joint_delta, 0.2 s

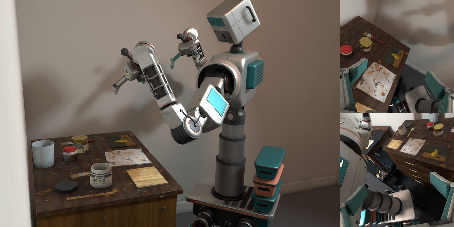R joints 66 35 -26 122 -99 111 -32, 365 -91 1249, -17 78 -60, 97 1 -25, 144. L joints -2 65 56 118 -114 126 -43, 394 485 1221, 55 -53 -65, -50 -83 25, 135. Torso joints 324. Camera -426 1910 1547, 38 -89 -26, -91 -40 2

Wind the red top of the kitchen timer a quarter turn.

L490482461502461446512493
